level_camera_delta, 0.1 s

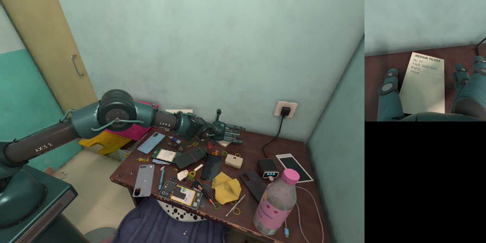R 208 590 706, 60 57 56, 77 -22 -60, 126, tips 0 -74 146, 35 98 132, 12 74 147, -12 74 147, -35 102 130. Camera 621, -3 58 81, 100 5 0

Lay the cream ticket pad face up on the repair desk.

R497489498499499500497t500503499i500504497m500494500r500494500l500500500
